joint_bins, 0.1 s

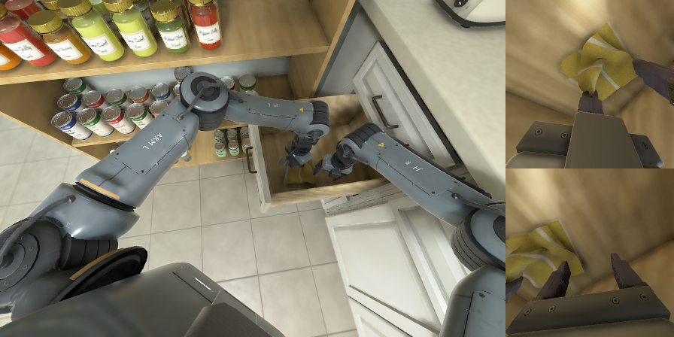R joints 95 10 -125 70 -59 17 -41, 567 -110 514, -1 0 -100, 24 -97 0, 75. L joints 87 7 -108 68 -71 9 126, 531 25 523, -7 -6 -100, -44 -89 8, 2. Torso joints 317. Base. Head 31 69. Camera 208 29 1184, 31 19 -93, 52 -85 0

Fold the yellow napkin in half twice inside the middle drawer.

128 128 128 128 128 128 128 204 127 127 127 124 129 129 125 0 128 128 128 128 128 128
